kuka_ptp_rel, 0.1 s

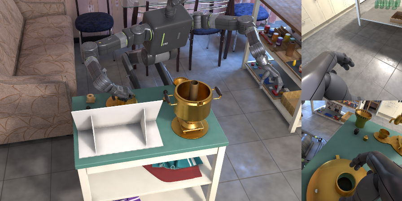R joints 90 85 -76 81 129 -97 -70, 390 -468 775, -34 9 -94, 26 97 0, 72, tips 15 3 124, 23 91 125, 7 91 125, -10 40 66, -21 39 59. L joints 118 32 -101 64 67 -64 93, 779 248 859, 27 -27 -92, -70 -71 0, 72, tips 15 -3 124, 24 -90 125, 6 -90 126, -10 -40 66, -21 -39 59. Torso joints 115. Base. Camera 1793 -1008 1975, -69 36 -63, 46 89 0

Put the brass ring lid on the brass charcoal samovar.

R: PTP_REL {A1 -0.66, A2 0.33, A3 -0.34, A4 0.38, A5 0.11, A6 0.80, A7 -0.59}
R: GRIP(61.0)
R: SET_thumb({thumb_x 0.8, thumb_y 1.0, thumb_z 0.0})
L: GRIP(72.6)
